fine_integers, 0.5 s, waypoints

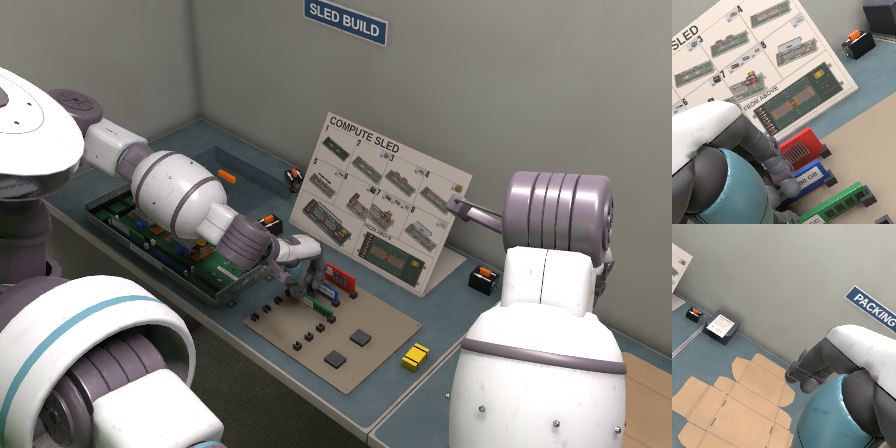R 429 -545 531, 0 0 -100, 100 0 0, 119, tips 21 -14 152, 30 130 154, 6 130 155. L 653 63 64, 18 1 -98, -98 -1 -18, 13, tips 21 -42 153, 34 -74 155, 9 -75 154. Base. Camera -206 -756 1133, 60 52 -60, 67 -75 2
42872,-54471,53137,22207,22207,-53,11900,2133,-1362,15190,2993,12959,15360,576,13026,15451,65330,6345,6412,-21337,21162,-1791,1270,2124,-4154,15289,3373,-7443,15457,880,-7486,15401,0,0,0

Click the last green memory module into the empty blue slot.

42913,-54515,53105,22210,22211,-49,11900,2125,-1353,15192,2996,12954,15362,572,13023,15453,65205,5532,4726,-21279,21111,-1716,1227,2131,-4163,15289,3375,-7436,15458,877,-7475,15397,6,-8,-3
